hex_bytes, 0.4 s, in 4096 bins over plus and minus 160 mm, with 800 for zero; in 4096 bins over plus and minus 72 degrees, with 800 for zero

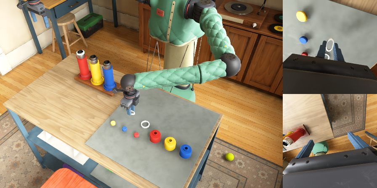R -623 752 1377, 0 100 0, -80 0 60, 110. L -68 1018 885, 0 100 0, 53 0 85, 23. Base. Camera 1080, -1 71 71, 100 1 0

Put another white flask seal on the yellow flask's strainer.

800804802800800800000B838DD509800800800D25800800800
